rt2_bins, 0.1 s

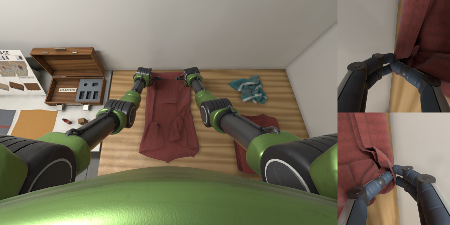R 747 -125 48, 82 0 -57, 57 0 82, 0, tips 0 -10 146, 12 6 148, -12 7 147. L 747 132 49, 82 0 -57, -57 0 -82, 0, tips 0 4 141, 12 -7 144, -12 -8 145. Base. Head 0 68. Camera 93 0 941, 37 0 -93, 0 -100 0

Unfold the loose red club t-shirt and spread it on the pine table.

0 128 128 128 128 128 128 255 128 115 134 128 140 132 128 140 132 128 128 128 128 128 128 255 128 139 133 128 118 131 128 119 131 128 128 128 128 128
